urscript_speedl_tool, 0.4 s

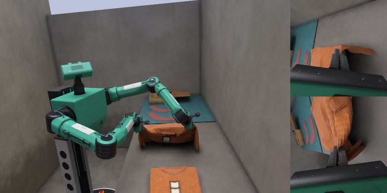R -66 654 1404, 32 69 65, -7 70 -71, 3. L 294 649 1374, 49 64 59, -6 70 -71, 3. Base. Camera 840, -2 28 96, 100 8 0

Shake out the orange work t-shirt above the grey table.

speedl(in_tool([0.003, 0.164, -0.007, 0.08, 0.00, 0.02]), a=5) # right
rq_move(255) # right
speedl(in_tool([0.004, 0.162, -0.006, 0.09, 0.01, 0.04]), a=5) # left
rq_move(255) # left
set_base([0.000, 0.000, 0.000])
